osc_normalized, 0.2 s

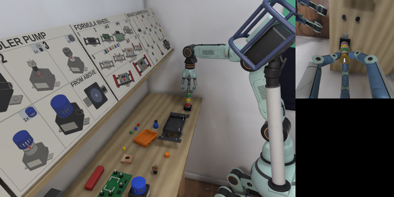R 499 10 134, 0 1 -100, 100 -3 0, 23, tips 0 -20 146, 18 9 145, -16 11 146. Base. Camera -139 1116 691, 60 -67 -43, -76 -65 -4

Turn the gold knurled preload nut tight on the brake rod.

[-0.002, 0.003, 0.000, 0.003, 0.011, -0.550, 0.88, 0.000, -0.012, 0.006, 0.012, 0.010, 0.009, -0.019, 0.004, 0.011, 0.000, 0.000, 0.000]
